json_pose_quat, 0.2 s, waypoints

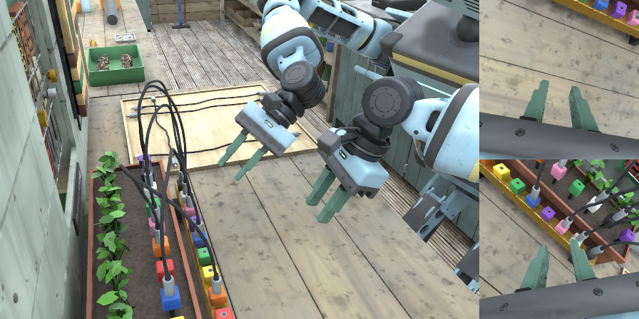R 640 -75 145, 77 5 -64, 49 -69 53, 30. L 569 105 147, 36 -21 -91, -16 -97 16, 30. Base. Camera 947 537 577, -40 -76 -52, -88 47 0
{"right": {"position": [0.640, -0.075, 0.145], "rotation": [0.146, 0.828, 0.364, 0.401], "gripper": 0.030}, "left": {"position": [0.569, 0.105, 0.147], "rotation": [0.093, 0.976, -0.064, 0.188], "gripper": 0.030}, "base": [0.000, 0.000, 0.000]}

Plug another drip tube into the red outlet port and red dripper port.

{"base": [-0.001, -0.003, -0.001]}
